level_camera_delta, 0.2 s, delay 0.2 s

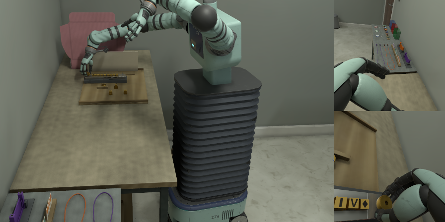R -427 800 1986, 0 100 1, -52 1 -85, 20, tips 12 21 105, 18 54 105, 3 53 105. L -151 402 1440, -78 63 -4, -24 -24 94, 81, tips 13 10 103, 18 -89 104, 3 -89 105. Base. Camera 860, 1 46 89, 100 -2 0

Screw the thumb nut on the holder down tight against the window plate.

R501501500500583500483t501509498i500493499m500498500 L500500500
